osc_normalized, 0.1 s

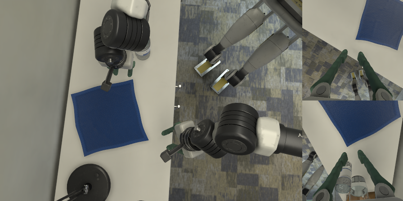R 680 -237 113, -1 0 -100, 68 -73 -1, 36. L 714 65 118, 28 -16 -95, -37 -93 5, 36. Camera 741 -12 859, -9 -10 -99, -76 65 1

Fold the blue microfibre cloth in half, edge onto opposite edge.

[0.016, 0.044, -0.088, -0.008, -0.008, 0.160, 0.42, 0.095, -0.074, -0.093, -0.019, -0.062, -0.001, 0.41]
